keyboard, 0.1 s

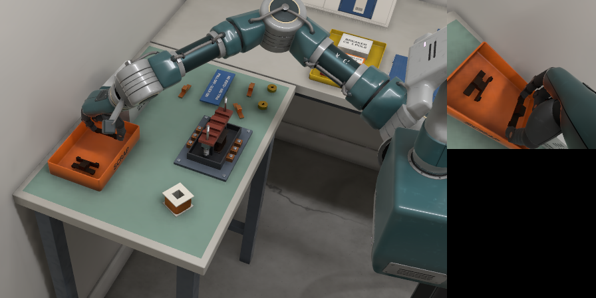R -201 904 938, 8 98 19, -93 0 37, 34, tips 15 13 124, 15 79 125, 7 45 63, -10 43 56, -22 42 51. Base. Camera 977, 5 71 70, 100 -7 0

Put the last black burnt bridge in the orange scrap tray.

> a7 f14 s1 x15
